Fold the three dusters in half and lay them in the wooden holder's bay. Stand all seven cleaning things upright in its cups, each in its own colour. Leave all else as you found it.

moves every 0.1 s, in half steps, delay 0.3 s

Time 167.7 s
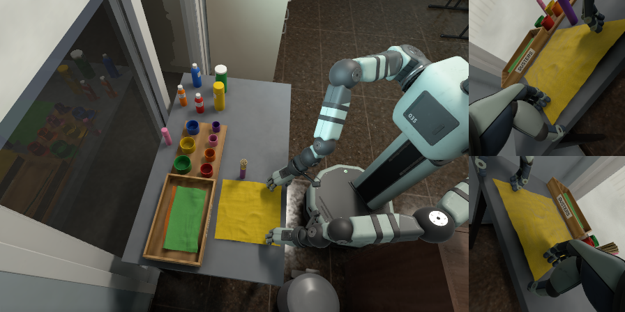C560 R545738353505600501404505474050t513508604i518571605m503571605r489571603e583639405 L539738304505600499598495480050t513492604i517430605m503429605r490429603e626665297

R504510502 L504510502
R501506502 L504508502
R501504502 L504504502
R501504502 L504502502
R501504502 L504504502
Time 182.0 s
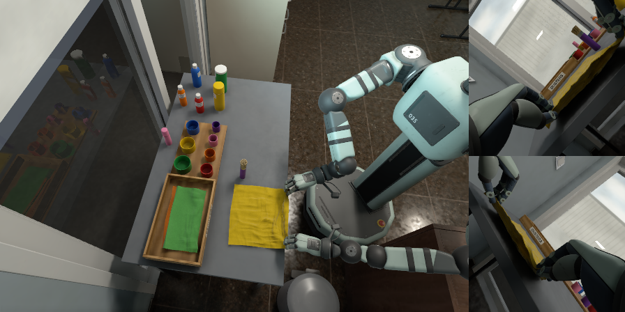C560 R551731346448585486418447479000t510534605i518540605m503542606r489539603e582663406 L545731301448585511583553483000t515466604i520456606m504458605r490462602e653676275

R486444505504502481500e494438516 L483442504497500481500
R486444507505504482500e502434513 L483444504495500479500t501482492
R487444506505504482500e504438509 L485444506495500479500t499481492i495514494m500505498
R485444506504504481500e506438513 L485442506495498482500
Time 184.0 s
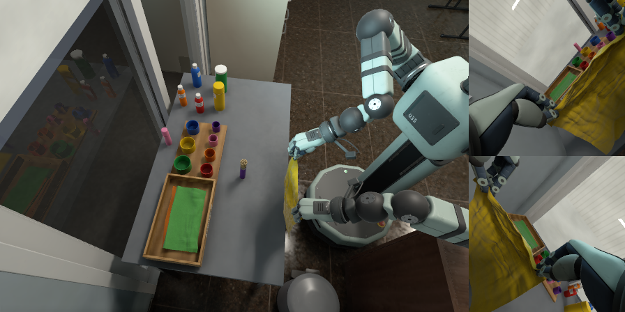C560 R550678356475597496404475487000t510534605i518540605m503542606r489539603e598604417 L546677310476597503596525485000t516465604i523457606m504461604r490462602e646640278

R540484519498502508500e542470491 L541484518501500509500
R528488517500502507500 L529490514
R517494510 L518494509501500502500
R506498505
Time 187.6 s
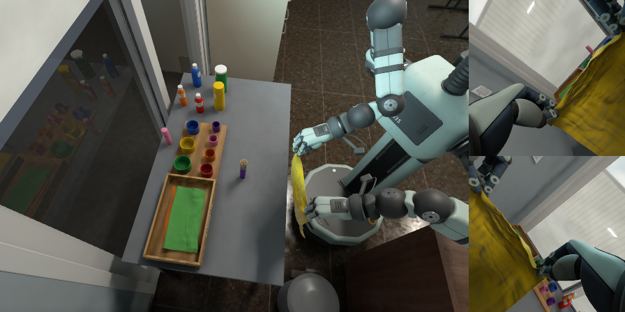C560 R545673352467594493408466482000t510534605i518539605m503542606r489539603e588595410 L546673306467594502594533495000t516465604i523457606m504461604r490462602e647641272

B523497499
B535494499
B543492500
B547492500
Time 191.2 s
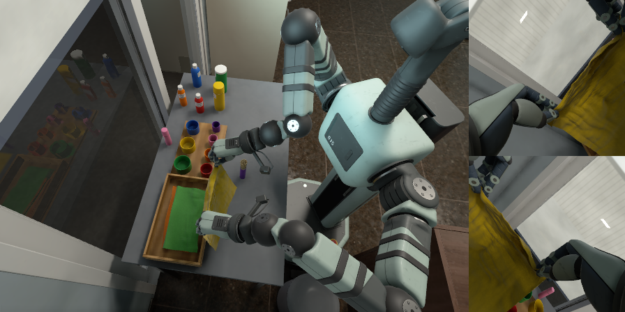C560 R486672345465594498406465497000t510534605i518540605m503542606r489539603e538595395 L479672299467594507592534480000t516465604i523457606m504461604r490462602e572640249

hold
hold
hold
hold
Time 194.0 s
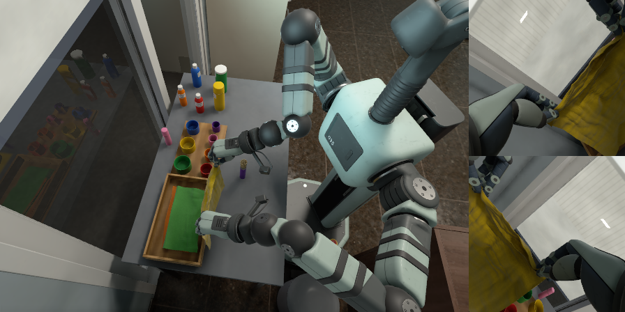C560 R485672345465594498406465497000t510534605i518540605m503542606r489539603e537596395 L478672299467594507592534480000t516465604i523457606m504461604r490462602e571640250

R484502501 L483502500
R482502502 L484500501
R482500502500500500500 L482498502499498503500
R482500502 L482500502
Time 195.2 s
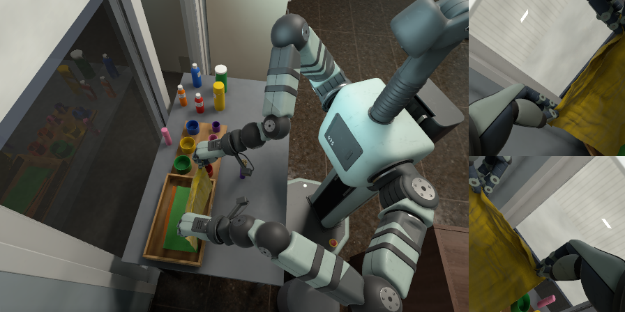C560 R472674344466594498406466497000t510534605i518540605m503542606r489539603e531600396 L466674298466594507592534480000t516465604i523457606m504461604r490462602e564641255

R492504506 L491502504
R495502503 L495500503
hold
hold
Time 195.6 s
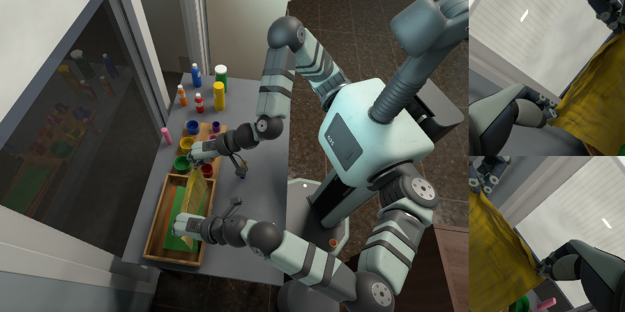C560 R469676345466594498406465497000t510534605i518540605m503542606r489539603e530601396 L462676299466594507592534480000t516465604i523457606m504461604r490462602e561641257

R502500503
hold
hold
hold
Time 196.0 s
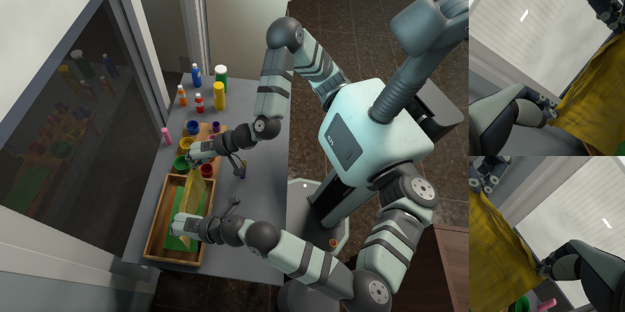C560 R468676345465594498406465497000t510534605i518540605m503542606r489539603e529601396 L462676299466594507592534480000t516465604i523457606m504461604r490462602e561641257

hold
hold
hold
hold
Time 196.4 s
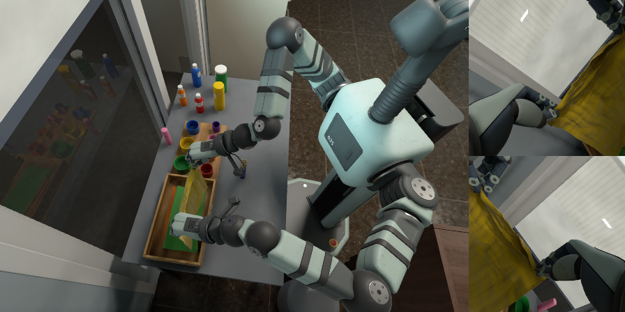C560 R468676345466594498406465497000t510534605i518540605m503542606r489539603e529601396 L462676299466594507592534480000t516465604i523457606m504461604r490462602e561641257

hold
hold
hold
hold
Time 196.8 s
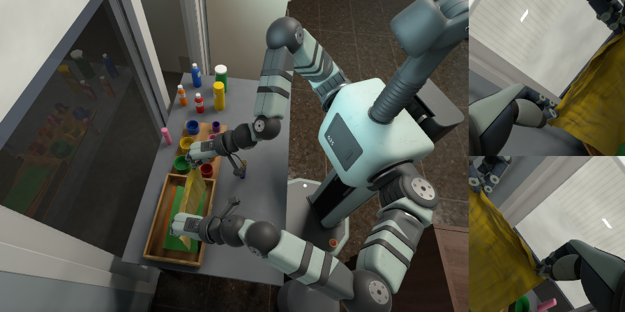C560 R468676345465594498406465497000t510534605i518540605m503542606r489539603e529601396 L462676299466594507592534480000t516465604i523457606m504461604r490462602e561641257

hold
hold
hold
hold
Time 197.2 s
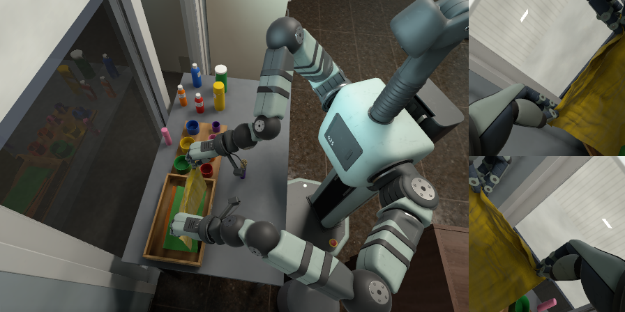C560 R468676345465594498406465497000t510534605i518540605m503542606r489539603e529601396 L462676299466594507592534480000t516465604i523457606m504461604r490462602e561641257

hold
hold
hold
R502504503502500499500 L503504501
R502510503 L503510501
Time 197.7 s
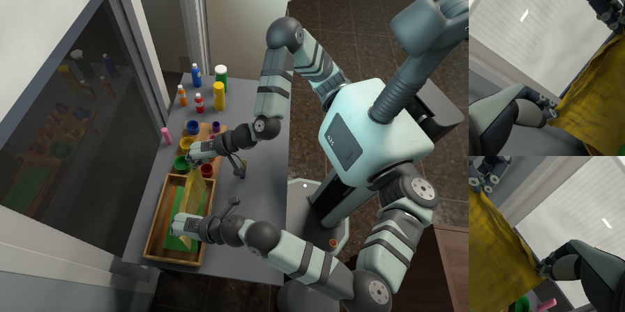C560 R468676345465594498406465497000t510534605i518540605m503542606r489539603e529601396 L462676299466594507592534480000t516465604i523457606m504461604r490462602e561641257

R501520502 L503520501
R501526502 L500526500
R499528503 L498530501e491524501
R496528505 L494528502500498500500
R486522507 L486522505
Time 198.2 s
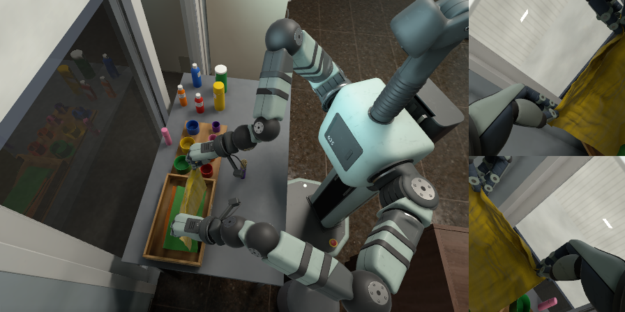C560 R468679345466594499406466496000t510534605i518540605m503542606r489539603e528603395 L462680299466594507592534480000t516465604i523457606m504461604r490462602e561643256

R477518509501500502500 L477516506501500502500
R471512510499500503500 L473512506
R470512509499500503500 L470512506499500503500
R470512509499500503500 L470512506
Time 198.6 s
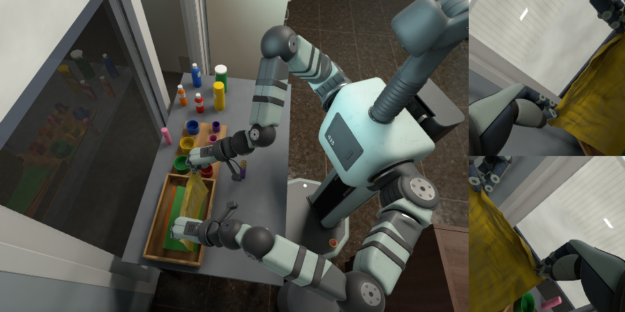C560 R466685345466594499406466496000t510534605i518540605m503542606r489539603e525606393 L459685299466594507592534481000t516465604i523457606m504461604r490462602e559647258

R470516509 L472516505499500503500
R471518507499500503500 L473518506501500504500
R472518509e481528503 L473518504
R474520508499500503500 L475520505
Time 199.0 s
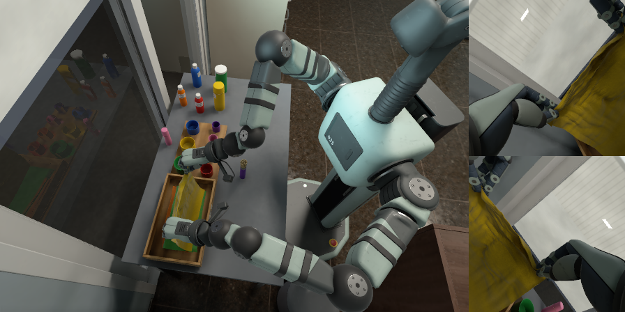C560 R459688346464593499407464496000t510534605i518540605m503542606r489539603e522609393 L452688300465593507591536481000t516465604i523457606m504461604r490462602e554649262

R476522507499500503500 L476522504501500502500
R477522509501500504500 L478522503501500504500
R478524507 L479524505
R478524507 L481524503499500503500
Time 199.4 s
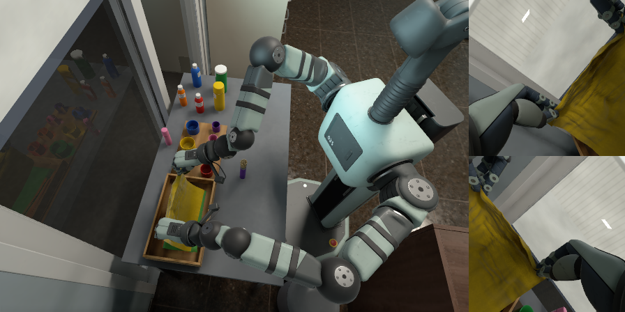C560 R453693347463593499407463497000t510534605i518540605m503542606r489539603e519614394 L446693301464593508591537481000t516465604i523457606m504461604r490462602e551652266

R478524507499500503500 L481524503499500503500
R478524507501500504500 L481526503
R480526506 L481526503501498504500
R480528506 L482526502
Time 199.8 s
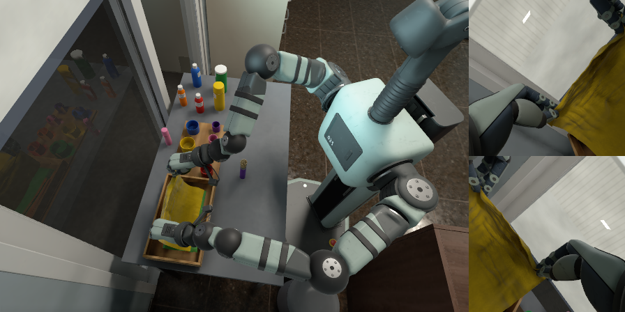C560 R448698348461592499408461497000t510534605i518540605m503542606r489539603e516619393 L441698302462592508590539481000t516465604i523457606m504461604r490462602e548655270

R482528505499500503500 L484528501
R485530506 L485530503
R486530507 L487530502501500502500
R486528507501500502500 L488528501
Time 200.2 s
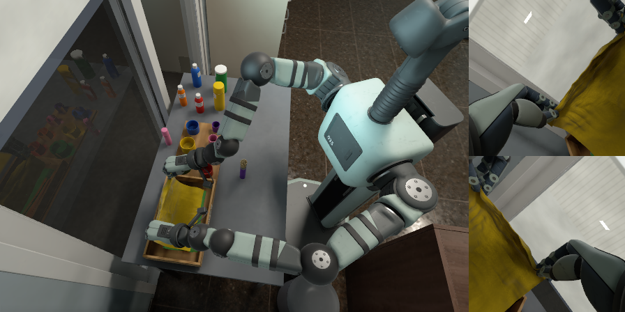C560 R443704348460592499408460496000t510534605i518540605m503542606r489539603e514625391 L436705302460591508589541482000t516465604i523457606m504461604r490462602e545659275

R487524506 L489524502499500503500
R491518504 L493518500
R493512504499500503500 L497512499
L500504500
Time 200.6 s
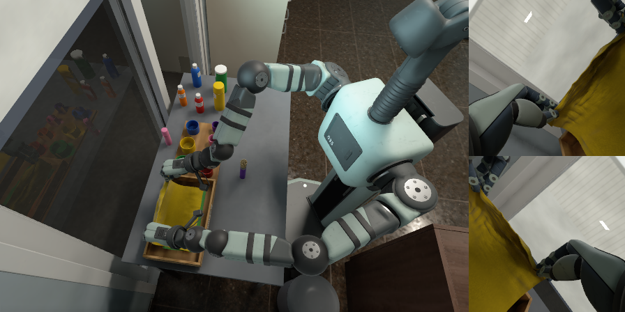C560 R439711349459591499409459496000t510534605i518540605m503542606r489539603e512630390 L433711303459591509589542482000t516465604i523457606m504461604r490462602e542663281

hold
hold
hold
R507498503 L511498498
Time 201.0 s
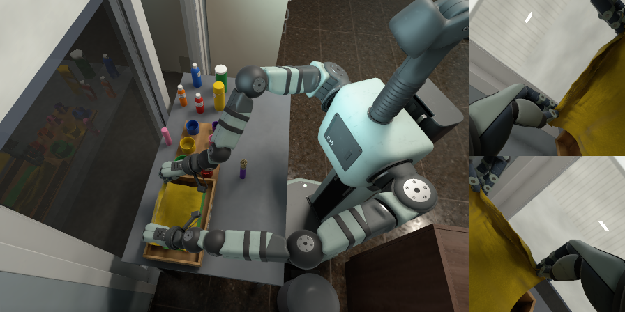C560 R438714349458591498409458496000t510534605i518540605m503542606r489539603e511632390 L431714303459591509589542482000t516465604i523457606m504461604r490462602e541665283

R513500501 L515500497
R521502498 L522502493
R526504499 L529504493e513512472
R530506499 L533506492
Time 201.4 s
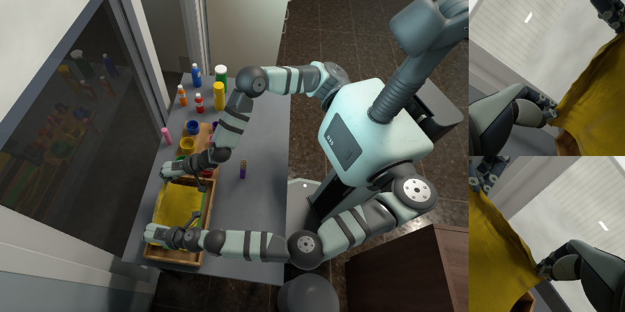C560 R439714349458591498409458496000t510534605i518540605m503542606r489539603e511632390 L432714303459591508589542482000t516465604i523457606m504461604r490462602e542665281

R532506498500502500500 L536506493
R535508498 L536506493500502500500
R533510499 L534508494
R532512498 L534510494
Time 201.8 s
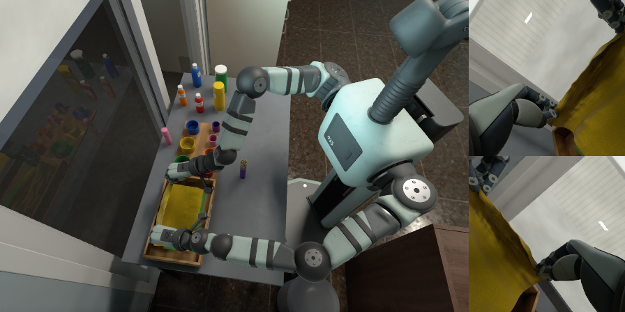C560 R445715348458591498409458497000t510534605i518540605m503542606r489539603e512631388 L438716302459591508589542482000t516465604i523457606m504461604r490462602e546666273

R530512499 L533512495
R530514499 L533514495
R530516499 L531516496
R529516500 L530516494
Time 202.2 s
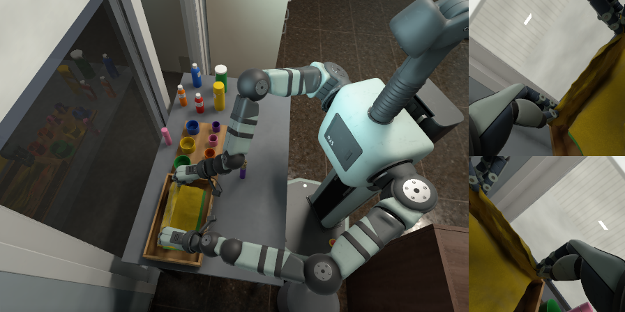C560 R451718347458591498409458497000t510534605i518540605m503542606r489539603e512632386 L445718301459591509589542481000t516465604i523457606m504461604r490462602e551667267

R529518500 L528518495
R526520499 L528520495
R524522500 L527522494
R523524501 L524522496
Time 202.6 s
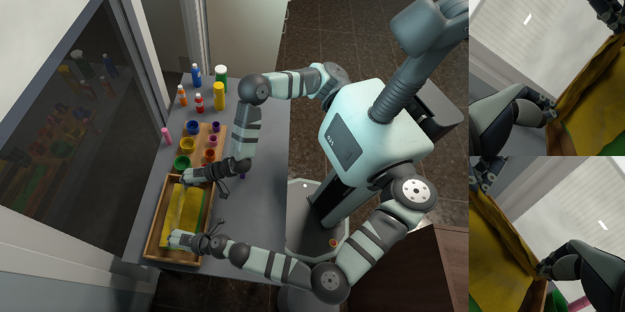C560 R457722347458591499409458497000t510534605i518540605m503542606r489539603e513635384 L450722300459591509589542481000t516465604i523457606m504461604r490462602e555668263

R522524500 L522522497
R520524501 L522524497e513520494
R518520502 L519522497
R514516503 L515514497
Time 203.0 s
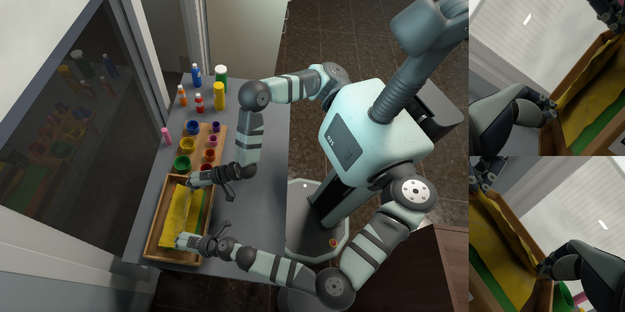C560 R462727346458591499409458497000t510534605i518540605m503542606r489539603e513639381 L455727300459591509589542481000t516465604i523457606m504461604r490462602e558671261

R511510502 L511508498
hold
R502500503 L504500499
L503498501
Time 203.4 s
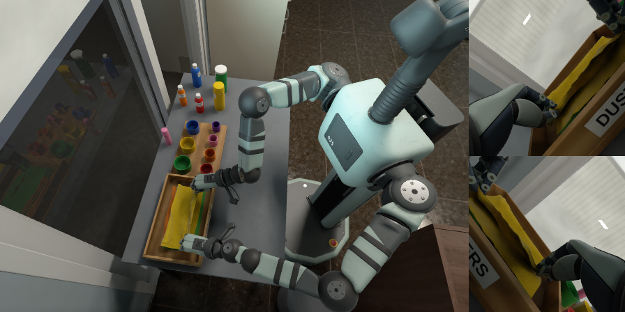C560 R464731345458591498409458497000t510534605i518540605m503542606r489539603e513642379 L458731299459591509589542481000t516465604i523457606m504461604r490462602e560673260

hold
Lt499481492
Rt504516494i499496498m500497497r499504500 Lt498488495i494509496m499498499r499495501
Rt503499498i500508501m500508499r499515502 L501494502500498500500t497502499i495497499m499488501r499487501
R502496506501500502500t502488499i500516501m500513499r499516500 Lt497513500i496488499m499484501r499484500
Rt502485499i500516500m501513499r501511499 Lt498515501i498487499m500486501r500489499
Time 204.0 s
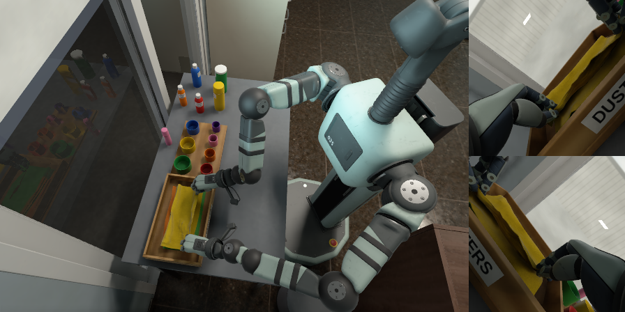C560 R465731345458591498409458497000t510534605i518540605m503543606r489539602e513642379 L458732299459591509589542481000t516465604i522456606m504461604r490461602e560673259

Rt501487500i499512499r501507499 L502494503t498512501i498488500m500490501r501492499
Rt500494500i500505499m500504500r501505499 L501494504501500502500t499505500i499495500m500495500r501495500
Ri500501500r500503500 Lm500498500
R503496501 L502496503i500501500
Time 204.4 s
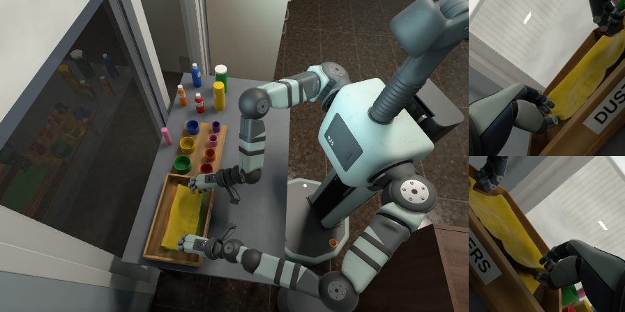C560 R465731346458591499410458497022t513522604i518557605m504556605r489555602e513642379 L458731299459591508589542482022t513478604i518443605m503444605r489445602e560673259

R507492500499500498500t500501500 L508490502501500497500
R514484500501500497500 L514482500
R522474500501500494500 L521472498499500496500
R525462498500500493500 L524464500497500492500
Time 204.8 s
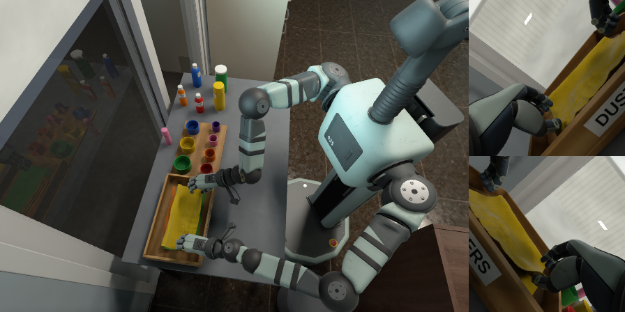C560 R465730346458591499409458497025t513520604i518558605m503558605r489558602e513642379 L459730299459591509589542482024t512479604i517442605m503442605r490442602e560673259

R522452500500500490500e500458524 L522450500498500489500
R517446500499500488500 L517444500497500488500
R517444500498500487500 L516444502497500488500
R519446499500500486500 L517444500497500488500e499464496
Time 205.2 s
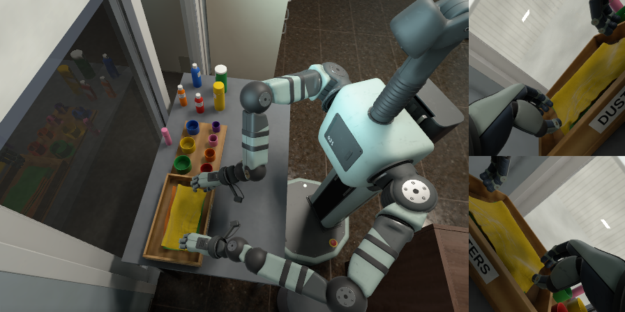C560 R469723345463593499407463496024t513521604i518558605m503558605r489558602e514634381 L463723298463593508591537482024t512479604i517442605m503442605r490442602e562667255

R525446498500500486500 L523446499498500487500e501466497
R528448495501500487500 L528450498497502485500e501468497
R531448496501500487500e508480512 L530448499495500486500e502464499
R530452499501500487500e512464521 L530450499497500488500
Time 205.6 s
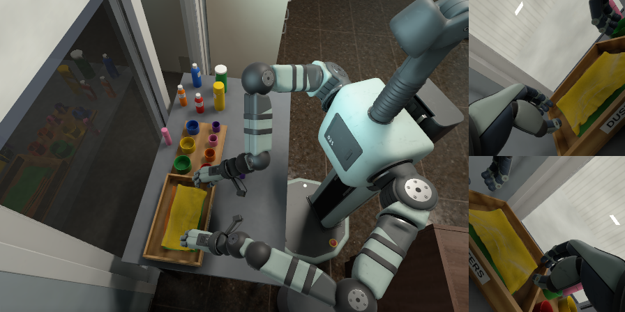C560 R473712345472596499404472496024t513521604i518558605m503558605r489558602e515624388 L467711298472596506594529481024t512479604i517442605m503442605r490442602e563658254

R528454498498500487500 L528452498498500487500
R526458499499500488500 L526458499497500488500
R521466498499500491500 L520466501497500492500
R514478500498500494500e513482505 L513478501498500494500
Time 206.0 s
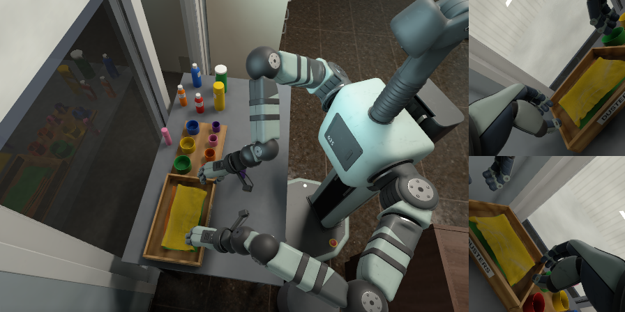C560 R480701344481598500402481496024t513521604i518558605m503558605r489558602e519615392 L473701297481598504596519481024t512479604i517442605m503442605r490442602e564651253

R507490500501500497500 L507488500
hold
hold
hold
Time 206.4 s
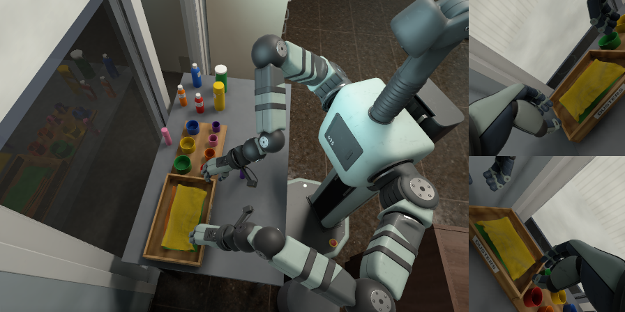C560 R483696343486599500401486496024t513521604i518558605m503558605r489558602e521611394 L477696297486599503597514481024t512479604i517442605m503442605r490442602e564647253

hold
R502498503
R497498509t500496500i500504500m500504500r500504500
R488500518499500498500t500492500i500507500m500507500r500508500
R473500535499502498500t500489500i500510500m500510500r500510500
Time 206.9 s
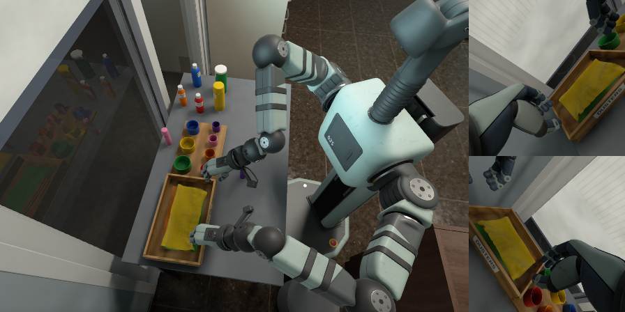C560 R483697343486599500401486496024t513521604i518558605m503558605r489558602e521611393 L477696297486599503597514481024t512479604i517442605m503442605r490442602e564646253

R458500552499502496500t500489500i500510500m500510500r500510500
R450502565499502496500m500507500r500507500
R443502573499502496500
R440500575499502496500
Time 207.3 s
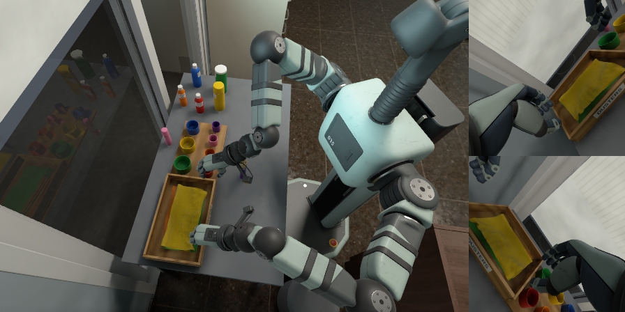C560 R477697349487599500401488497044t513511604i518568605m503568605r489568602e519611401 L477696296486599503597514481024t512479604i517442605m503442605r490442602e564646253

R440500575499502496500
R438500576499502496500
R438500576499502496500e490524560
R440502575499502496500
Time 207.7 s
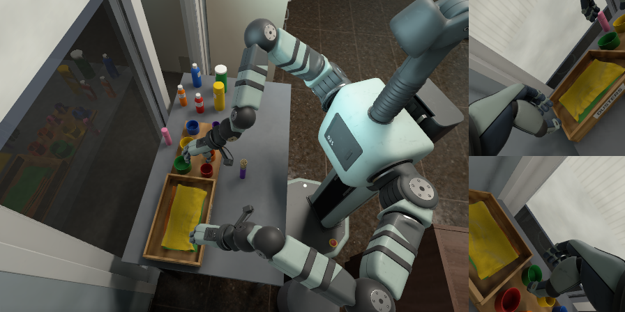C560 R464697365491600500400491498051t513507604i518571605m503571605r489572602e516613416 L477696297486599503597514481024t512479604i517442605m503442605r490442602e564646253

R440504575499504496500
R440506572499502496500
R443512573499502496500
R446520573501502497500
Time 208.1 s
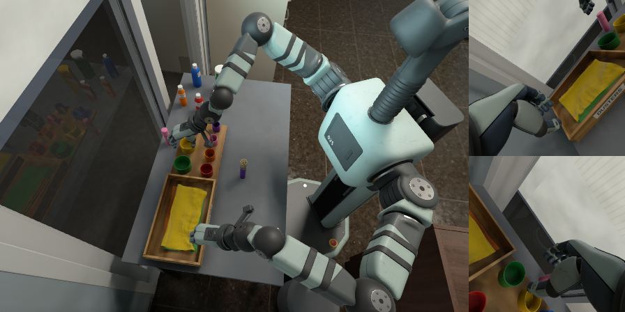C560 R450698380495600500400495500052t513507604i518571605m503571605r489572602e515617428 L477696297486599503597514481024t512479604i517442605m503442605r490442602e564646253

R447526572501502497500
R451530570501500497500
R457534565
R465530552499500498500
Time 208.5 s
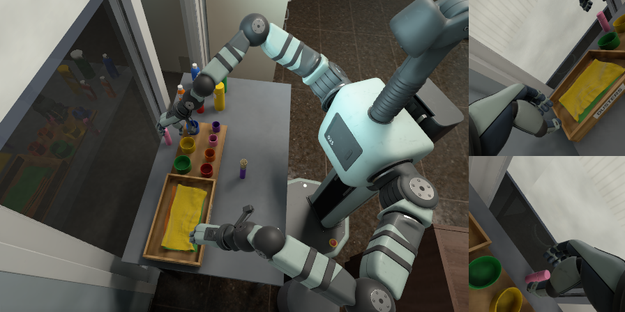C560 R437702396498600500400498502052t513507604i518571605m503571605r489572602e513623433 L477696297486599503597514481024t512479604i517442605m503442605r490442602e564646253

R476520536
R486510522500500500500
hold
hold
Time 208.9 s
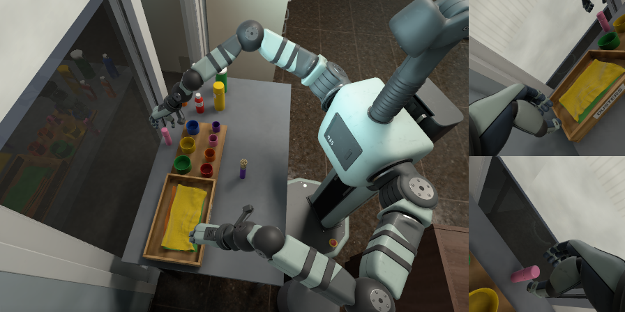C560 R429709407500600499400500502052t513507604i518571605m503571605r489572602e511629435 L476696297486599503597514480024t512479604i517442605m503442605r490442602e564646253

hold
hold
hold
R503498498
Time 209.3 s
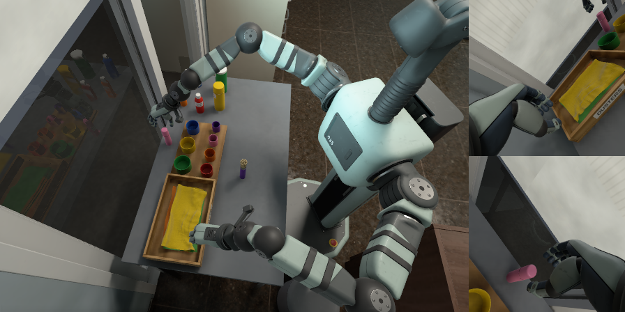C560 R428709408500600500400500501052t513507604i518571605m503571605r489572602e511630435 L477696297486599503597514481024t512479604i517442605m503442605r490442602e564646253

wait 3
R502504499
R499514498
R497526499
R497534499502500499500
